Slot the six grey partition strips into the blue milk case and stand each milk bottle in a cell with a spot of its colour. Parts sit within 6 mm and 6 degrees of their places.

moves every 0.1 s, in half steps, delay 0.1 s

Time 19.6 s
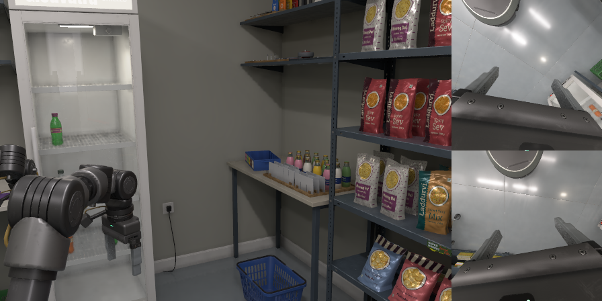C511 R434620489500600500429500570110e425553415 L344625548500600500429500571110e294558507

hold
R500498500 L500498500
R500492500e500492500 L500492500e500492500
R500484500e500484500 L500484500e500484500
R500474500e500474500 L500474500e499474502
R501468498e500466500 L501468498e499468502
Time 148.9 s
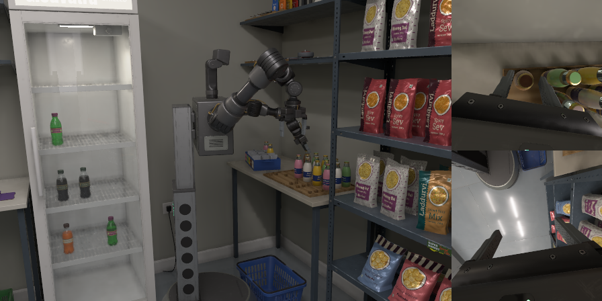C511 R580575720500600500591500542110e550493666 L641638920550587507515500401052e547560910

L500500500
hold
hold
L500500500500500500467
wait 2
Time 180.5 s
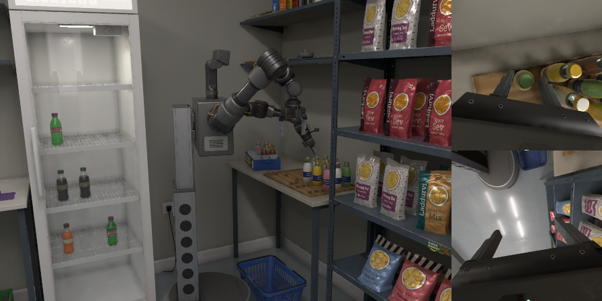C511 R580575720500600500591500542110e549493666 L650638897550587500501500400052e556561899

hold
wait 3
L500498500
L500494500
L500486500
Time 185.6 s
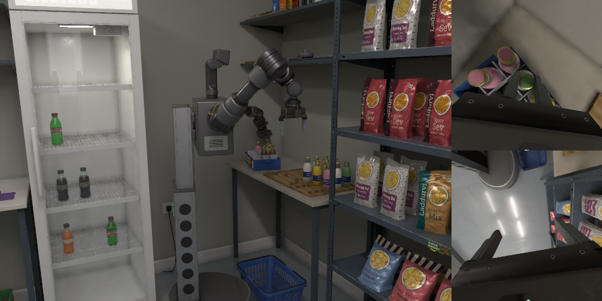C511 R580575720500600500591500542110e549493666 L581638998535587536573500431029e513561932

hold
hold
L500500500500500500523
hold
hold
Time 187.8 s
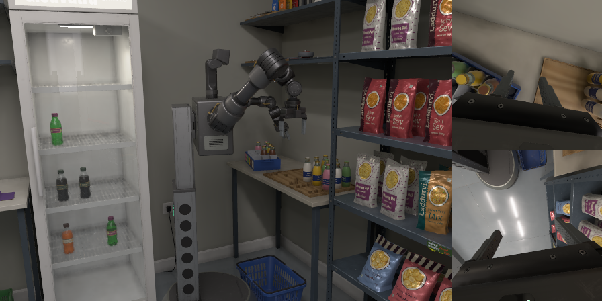C511 R580575720500600500591500542110e550493666 L611619942541589517537500407052e524547927

L549502351498532503500
L546502349497532505500
L540504347499530504500
L535512346499530504500
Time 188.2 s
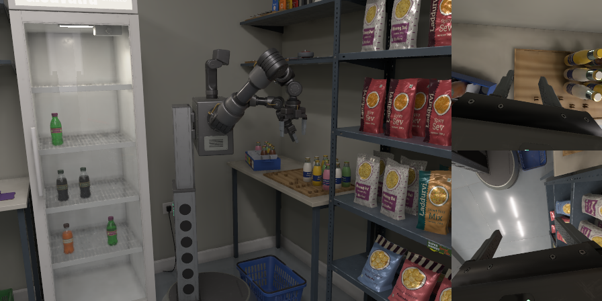C511 R580575720500600500591500542110e550493666 L621620913541591507517500402052e535546920

L530518347499532504500
L526520349499530504500e562500443
L522518351499530504500
L516518357499528504500
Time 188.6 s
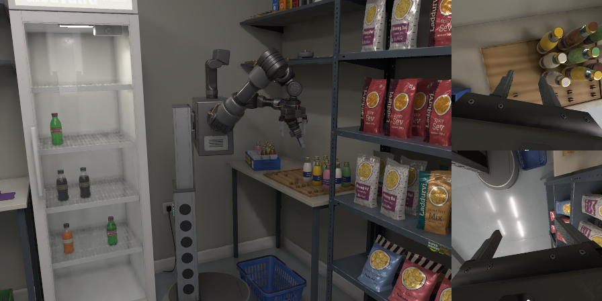C511 R580575720500600500591500542110e550493666 L627623882539592499497500400052e548546908

L510518385500522503500
L506516419499516502500
L503512458
hold
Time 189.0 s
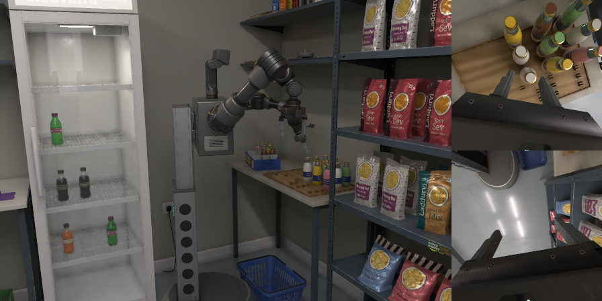C511 R580575720500600500591500542110e550493666 L629627862537593494483500401052e555548900

L500502497500502500500
hold
hold
L500508500
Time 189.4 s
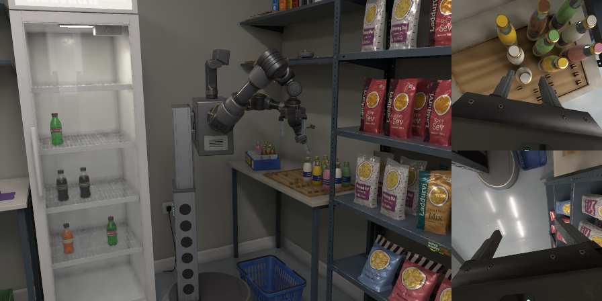C511 R580575720500600500591500542110e550493666 L629627861537593493482500402052e555548900

L500520500
L499540502
L500552500
L500550500
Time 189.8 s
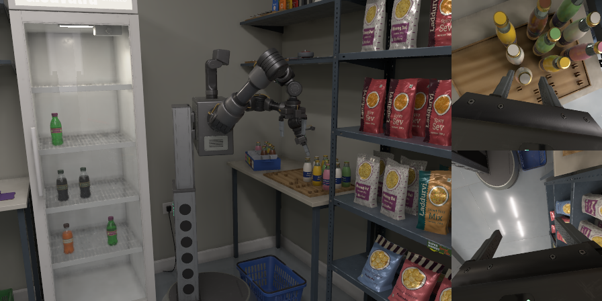C511 R580575720500600500591500542110e550493666 L629632861537593493482500402052e556552900

L501534498
L500516500
hold
hold
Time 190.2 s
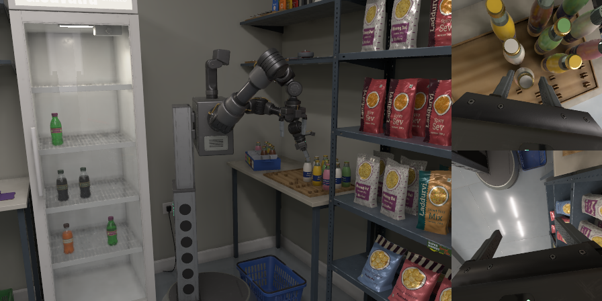C511 R580575720500600500591500542110e550493666 L629639860537593493482500402052e556555899

hold
hold
L500500500500500500467
hold
hold
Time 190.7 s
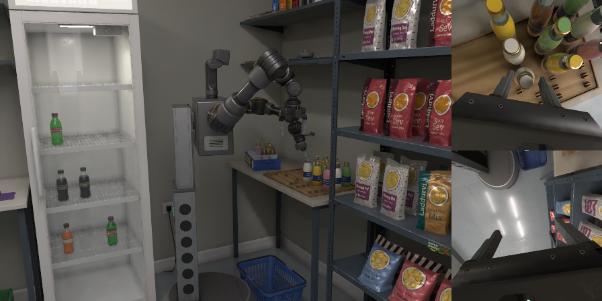C511 R580575720500600500591500542110e550493666 L629639861537593493482500402045e556555899

hold
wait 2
L498496499
L498492499
L500480500
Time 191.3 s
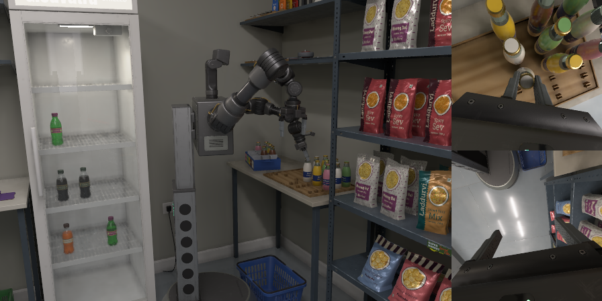C511 R580575720500600500591500542110e550493666 L629638861537593493482500402029e556555899

L500462500
L495444507500498500500
L489426519500496500500
L479420547498492499500e467448536
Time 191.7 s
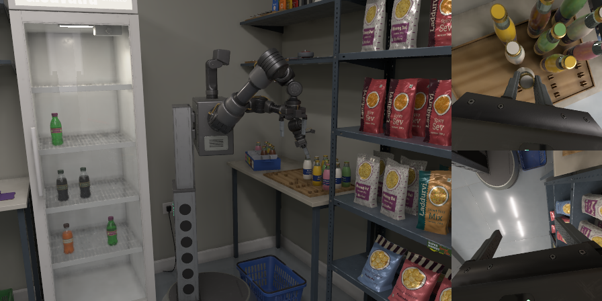C511 R580575720500600500591500542110e550493666 L628631861536593494482500402029e555550901

L463426579500488497500
L450442609500484500500
L443452622500482500500
L442458628500482500500
